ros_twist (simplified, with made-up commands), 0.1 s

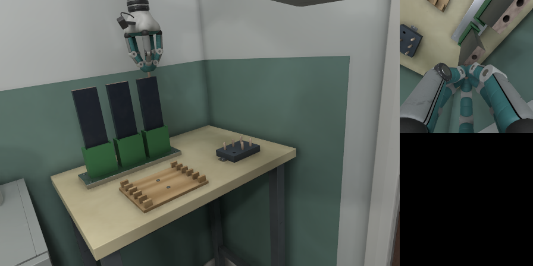R 644 -390 286, -1 1 -100, 76 -65 -1, 2, tips 0 -9 146, 8 -3 147, 5 7 147, -5 7 147, -9 -2 147. Base. Camera 86 246 337, 51 -80 -31, -86 -50 -10

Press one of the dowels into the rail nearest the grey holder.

twist: {linear: {x: 0.000, y: 0.002, z: -0.003}, angular: {x: 0.00, y: 0.00, z: 0.00}}
gripper: {position: 0.009}
thumb: {thumb_x: 0.000, thumb_y: 0.000, thumb_z: 0.000}
index: {index_x: 0.000, index_y: 0.000, index_z: 0.000}
middle: {middle_x: 0.000, middle_y: 0.000, middle_z: 0.000}
ring: {ring_x: 0.000, ring_y: 0.000, ring_z: 0.000}
little: {little_x: 0.000, little_y: 0.000, little_z: 0.000}
cmd_vel: {linear: {x: 0.000, y: 0.000}, angular: {z: 0.00}}
